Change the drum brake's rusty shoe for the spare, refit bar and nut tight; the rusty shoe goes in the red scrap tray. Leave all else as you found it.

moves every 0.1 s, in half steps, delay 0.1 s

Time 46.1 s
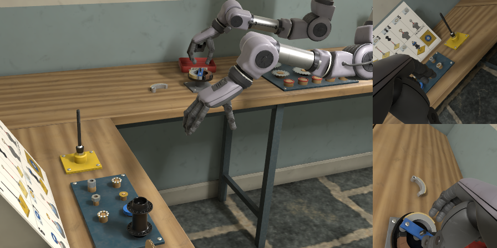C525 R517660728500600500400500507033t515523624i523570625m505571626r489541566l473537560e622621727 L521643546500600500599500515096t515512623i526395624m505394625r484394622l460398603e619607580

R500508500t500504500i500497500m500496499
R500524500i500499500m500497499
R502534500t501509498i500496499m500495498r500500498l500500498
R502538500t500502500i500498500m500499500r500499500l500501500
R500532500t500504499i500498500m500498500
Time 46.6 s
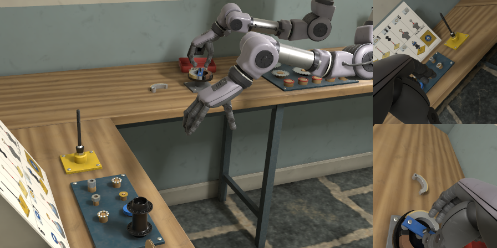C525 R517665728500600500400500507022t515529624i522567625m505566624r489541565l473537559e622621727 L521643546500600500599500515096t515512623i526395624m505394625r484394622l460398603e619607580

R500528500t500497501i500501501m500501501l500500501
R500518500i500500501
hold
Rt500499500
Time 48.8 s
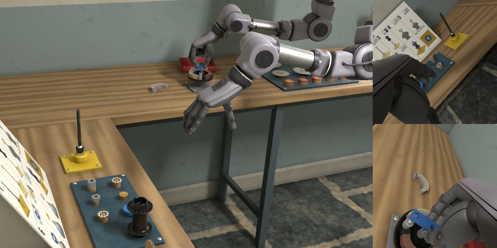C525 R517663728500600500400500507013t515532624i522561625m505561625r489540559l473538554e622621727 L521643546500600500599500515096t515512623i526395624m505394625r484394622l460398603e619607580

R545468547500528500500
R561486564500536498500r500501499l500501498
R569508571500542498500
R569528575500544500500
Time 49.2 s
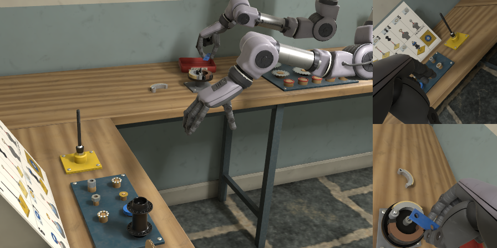C525 R527657739500600500404500528013t515532624i522561625m505561625r488541557l472539552e633621734 L521643546500600500599500515096t515512623i526395624m505394625r484394622l460398603e619607580

R563550566502540500500r500501499l500501499
R552568554502532500500
R537574537500522500500
R522568523500512500500
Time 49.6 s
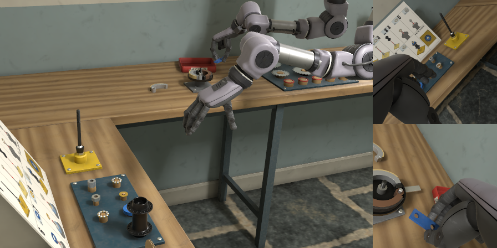C525 R539667751500600500414500552013t515532624i522561625m505561625r488542556l472540551e643620741 L521643546500600500599500515096t515512623i526395624m505394625r484394622l460398603e619607580

R509550509
R500522500
hold
R500500500
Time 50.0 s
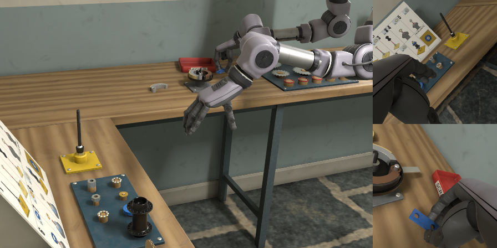C525 R541676753500600500416500555013t515532624i522561625m505561625r488543556l472540551e643620741 L521643546500600500599500515096t515512623i526395624m505394625r484394622l460398603e619607580

hold
R500506500
R500518500
R500528500500502500500
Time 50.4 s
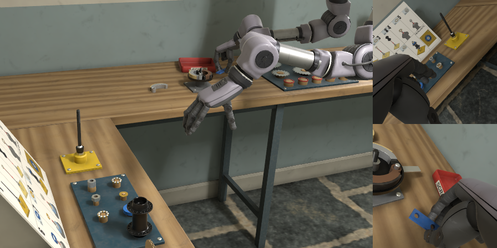C525 R541678753500600500416500555013t515532624i522561625m505561625r488543556l472540551e643620740 L521643546500600500599500515096t515512623i526395624m505394625r484394622l460398603e619607580

R500532500
R500528500
R500520500
R500512500
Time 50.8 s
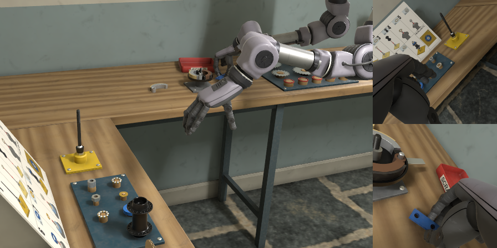C525 R541683753500600500417500555013t515532624i522561625m505561625r488543556l472540551e642620739 L521643546500600500599500515096t515512623i526395624m505394625r484394622l460398603e619607580

R500506500
R500502500
hold
hold
Rt501506499i500497500m500497499
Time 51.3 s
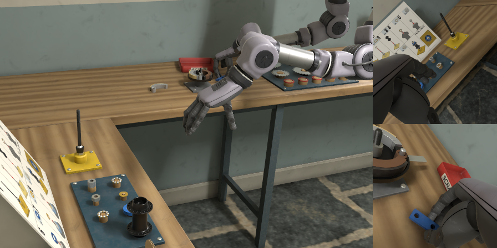C525 R541684753500600500417500555013t515532624i522561625m505561625r488543556l472540551e642620739 L521643546500600500599500515096t515512623i526395624m505394625r484394622l460398603e619607580

Rt500501500i500499500m500499500
R500500500500498500500t500499500i500501500m500501500
R500498500
R500490500t500499500i500501500m500501500
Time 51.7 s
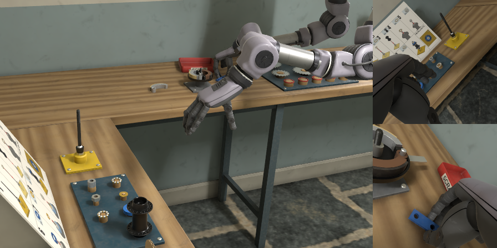C525 R541684753500600500416500555016t515531625i522562626m505562626r488543556l472540551e642620739 L521643546500600500599500515096t515512623i526395624m505394625r484394622l460398603e619607580

R500482500i500501500m500501500
R500470500t500496500i500505500m500505500r500499504l500498503
R500456498r500499505l501497505
R491430493500508500500r500499505l501498506
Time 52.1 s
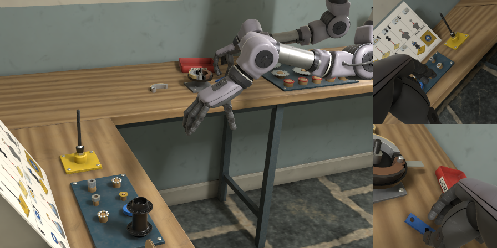C525 R541679753500600500416500555021t515529625i522565625m505565626r488542558l473539552e643620740 L521643546500600500599500515096t515512623i526395624m505394625r484394622l460398603e619607580

R479412485502516500500r500499505l500499505
R456408467504532502500r500499505l500500504
R438422452504548502500r500499504
R424446439504562504500
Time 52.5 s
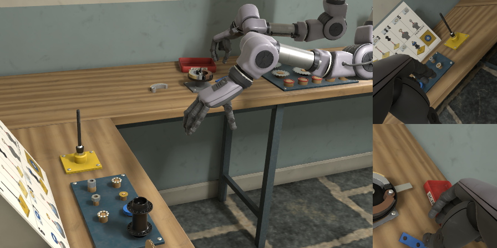C525 R534661748499600502430498571025t515527624i522567625m505567626r489540565l473537559e633621729 L521643547500600500599500515096t515512623i526395624m505394625r484394622l460398603e619607580

R419472438506564506500
R432500447506552504500
R453518463504536504500
R477518482502518502500
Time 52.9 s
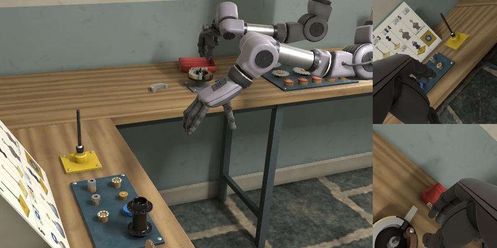C525 R520659737498600506461493592025t515527624i522567625m505567626r489540566l473537559e613618714 L521643546500600500599500515096t515512623i526395624m505394625r484394622l460398603e619607580

hold
R500502500500500500500
hold
R500504500
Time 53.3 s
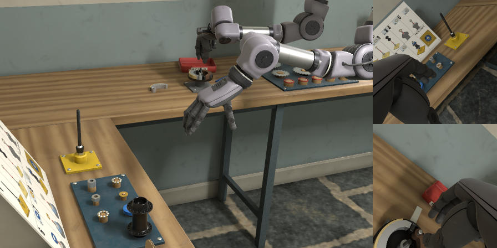C525 R519660737498600507463493593025t515527624i522567625m505567626r489540566l473537559e611617713 L521643546500600500599500515096t515512623i526395624m505394625r484394622l460398603e619607580

R500518500
R500536500
R500546500
R500544500
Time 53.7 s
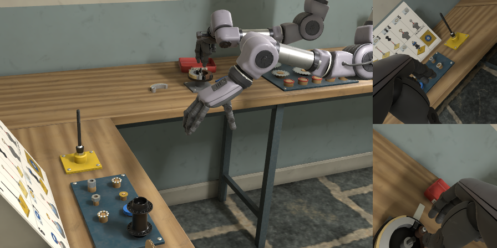C525 R519665736498600507463493593025t515527624i522567625m505567626r489540566l473537559e611617713 L521643546500600500599500515096t515512623i526395624m505394625r484394622l460398603e619607580

R500534500
R500524500
R500514500
hold
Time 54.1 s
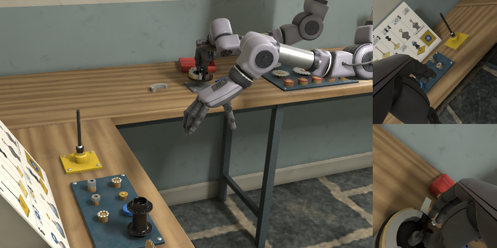C525 R519672736498600507463493593025t515527624i522567625m505567626r489540566l473537559e611617714 L521643546500600500599500515096t515512623i526395624m505394625r484394622l460398603e619607580

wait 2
Rt500504500i500496500m500496500
Rt500505500i499494500m500494500
Rt500505500m500494500
Rt500505500i499494500m500494500
